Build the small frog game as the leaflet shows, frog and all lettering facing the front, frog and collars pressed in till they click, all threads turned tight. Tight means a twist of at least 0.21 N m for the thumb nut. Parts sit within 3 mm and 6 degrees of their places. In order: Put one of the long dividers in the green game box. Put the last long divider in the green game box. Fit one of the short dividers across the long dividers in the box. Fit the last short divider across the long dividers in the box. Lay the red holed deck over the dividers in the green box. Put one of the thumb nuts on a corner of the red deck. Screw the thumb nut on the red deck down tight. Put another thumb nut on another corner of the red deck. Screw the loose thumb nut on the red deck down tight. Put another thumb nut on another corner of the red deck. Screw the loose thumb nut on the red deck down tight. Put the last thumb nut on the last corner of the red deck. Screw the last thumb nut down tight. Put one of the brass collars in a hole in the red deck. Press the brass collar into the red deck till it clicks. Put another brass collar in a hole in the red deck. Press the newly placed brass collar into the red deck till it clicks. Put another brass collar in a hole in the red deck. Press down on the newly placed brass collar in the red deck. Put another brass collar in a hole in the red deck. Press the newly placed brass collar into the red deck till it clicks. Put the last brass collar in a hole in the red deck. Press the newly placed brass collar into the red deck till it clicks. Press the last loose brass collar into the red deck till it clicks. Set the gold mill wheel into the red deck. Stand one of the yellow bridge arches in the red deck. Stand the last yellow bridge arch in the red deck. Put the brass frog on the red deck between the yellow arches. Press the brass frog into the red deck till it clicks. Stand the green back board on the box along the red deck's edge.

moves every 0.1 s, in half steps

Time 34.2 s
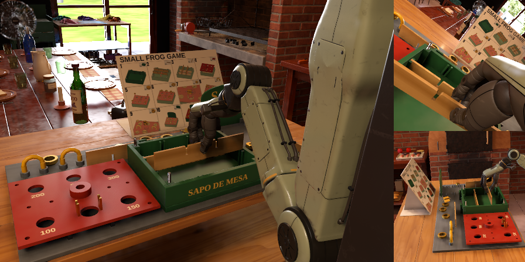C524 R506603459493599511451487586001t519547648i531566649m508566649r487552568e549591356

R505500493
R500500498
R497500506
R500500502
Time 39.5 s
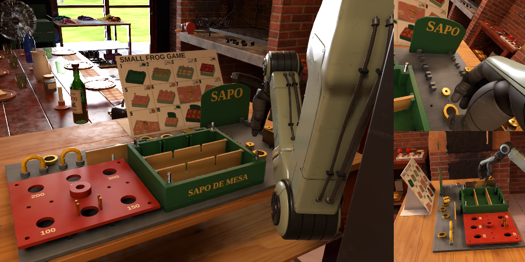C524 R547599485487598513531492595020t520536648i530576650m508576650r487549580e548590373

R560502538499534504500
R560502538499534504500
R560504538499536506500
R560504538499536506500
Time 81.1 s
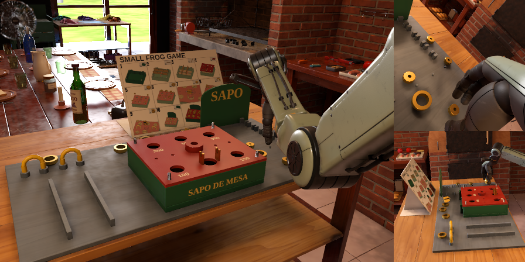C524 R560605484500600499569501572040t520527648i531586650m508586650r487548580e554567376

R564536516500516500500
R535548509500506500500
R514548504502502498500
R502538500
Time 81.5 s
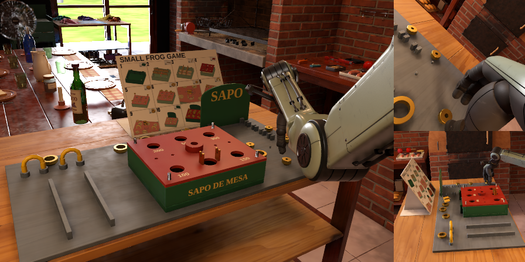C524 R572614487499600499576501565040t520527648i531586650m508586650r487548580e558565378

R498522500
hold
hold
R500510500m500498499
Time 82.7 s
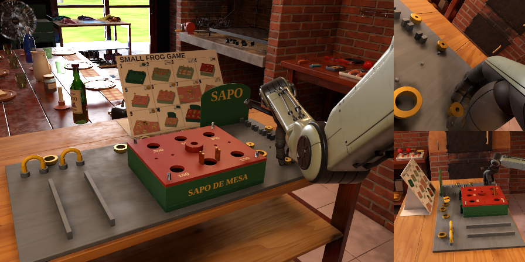C524 R572624487499600500576501565023t519534649i531577650m508575650r487548580e558565378

Rt500499500i500496500m501500500
Ri500496500m500501499
Rt500503499i499500500m500497499
Rt501509498i499499499m500495498r500500498
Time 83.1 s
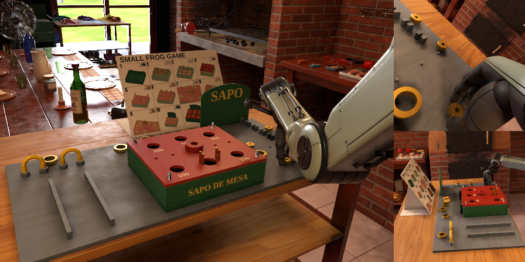C524 R572624487499600500576501565022t519533649i531574650m508574650r487548580e558565378

R498490500m500496499r500500496e498490500
R500474500i500498499m500496499e498474500
R500460500t500509498i500497499r500500496e500462500
R500456498i500496499m499495498r500500497e500458500
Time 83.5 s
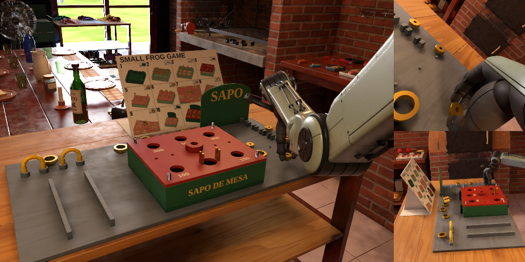C524 R572619487499600500576501565020t520535648i530575649m509574650r487548576e558561378

R500464498r500500497e500460500
R500480500r500501497e500476500
Rr500501497
hold
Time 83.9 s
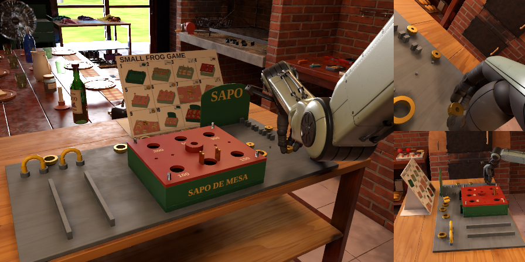C524 R572614487499600500576501565020t520535648i531574649m508574650r487549571e558555378

Rm500495498r500501497
hold
hold
R496484498r500502499
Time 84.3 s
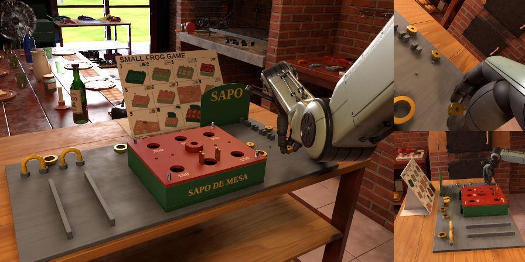C524 R572614487499600500576501565020t520535648i531574649m508574650r487550569e558555378

R493462493
R480452481500494500500
R464456465500482500500
R448464451500472498500t500511498i499496499m500494498
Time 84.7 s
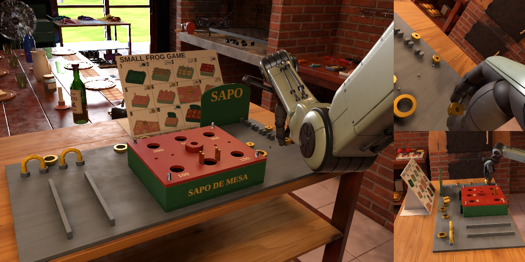C524 R567605483499600500572500569020t520535648i531574649m508574650r487552568e557559373

R433468439500466498500t500512497m500493497
R426470432498466500500t500512497i499495499
R426470430498466502500
R433474439498466502500
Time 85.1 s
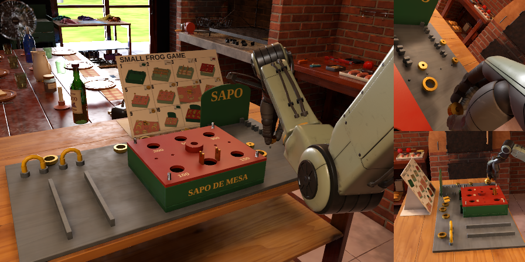C524 R554599470500600501555499584019t520536648i531574650m508574650r487552568e554568359

R442480448498470500500
R462496465498482500500
R482518484498492502500
R495522495
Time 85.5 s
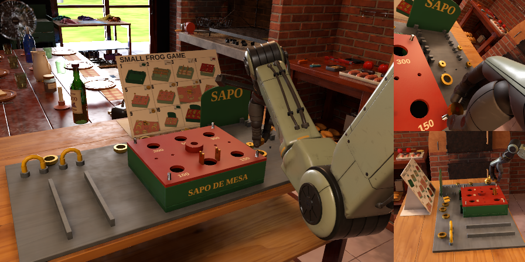C524 R543597460500600501539499592019t520536648i531574650m508574650r487552568e553572352

R500512500
hold
hold
hold
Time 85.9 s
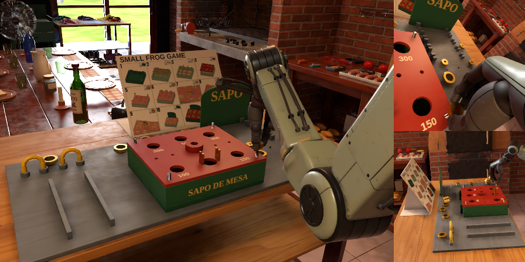C524 R543599460500600500539500592019t520536648i531574650m508574650r487552568e553572352

R498504498
R498508498
R500512500
R500514500
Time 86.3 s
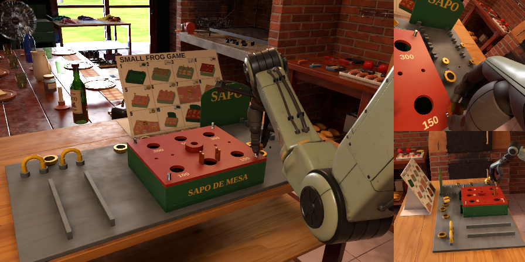C524 R543601460500600500539500592019t520536648i531574650m508573650r487552568e553572351

R500514500
R500514500
R500510500
R500504500
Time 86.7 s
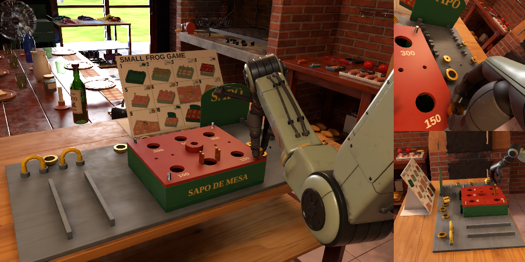C524 R543604460500600500539500592019t519536648i530574650m508574650r487552568e553572350

R498500500
hold
hold
R498502500500532500500
R498502500500562500500
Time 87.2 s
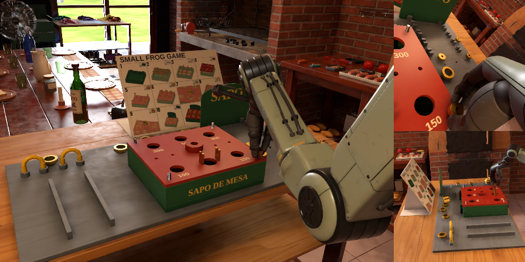C524 R543604460500600500553500585019t519536648i531574650m508574650r487552568e552572351

R498500500500572500500
R498502500500578500500
R498502500498582500500
R500500500498582500500
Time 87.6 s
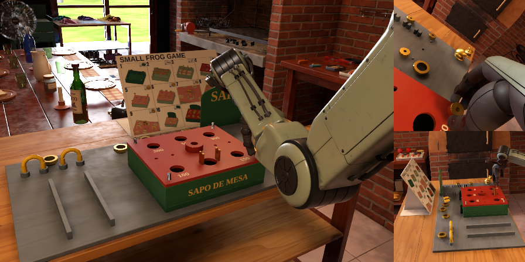C524 R543604460499600501592500540019t519536648i531574650m508574650r487552568e545565362

R498500500498580498500
R498500500498554498500
R500500500498520500500
hold
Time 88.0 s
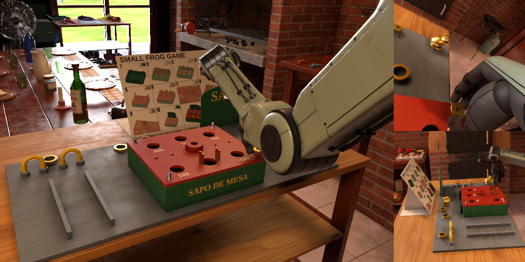C524 R543604460500600501600500509019t518536648i531574650m508574650r487552568e541558372

hold
Rt501509498
R500500500500492500500t500504499i500498499m500497499
R498500500500464500500t499500500i500501500m500501500
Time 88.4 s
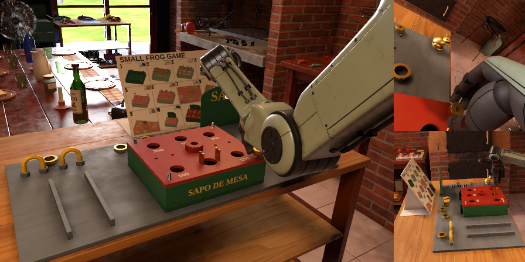C524 R543604460500600500599500516020t519535648i531574650m508574650r487552568e541558371

R498500500500436500500t500499500
R500500498500422500500i500501500m500501500
R500502500500420500500t500499500i500501500
R500502500502422500500t500498500i500502500m500502500
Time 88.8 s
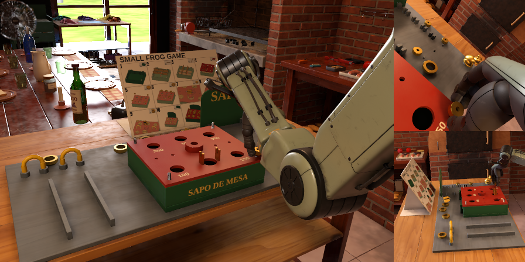C524 R543604460500600499574500568024t519534649i531577650m508576650r487552568e547568359

R500500500502424500500t500496500i500503500m500504500
R500500500500426500500t500497500
R500500500502430502500t500499500i500502500m500503500r500498504
R500500500502432502500r500499506
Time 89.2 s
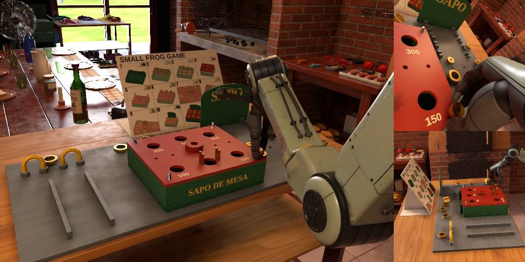C524 R543604460501600500526500596030t518531649i531580650m508581650r487551570e554573350

R502500500500434502500t501501500r500499506
R502500500500434502500r500499506
R500500500502434502500t501500500r500498505
R500500500500434502500r500498504
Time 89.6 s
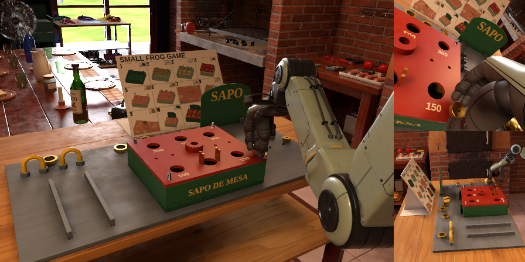C524 R543604460501600500476500597030t519532649i531580650m508581650r487549578e559573349

R502498500500434502500
R502498500500434502500
R500500502500432502500r500500501
R500500502498430502500
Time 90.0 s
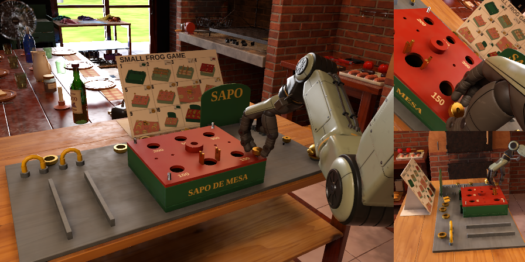C524 R543604460501600501431500572030t519532649i531580650m508581650r487548580e564570357

R500500500498426500500
R500500500498422500500
R500498500498422502500
R502498500498424502500
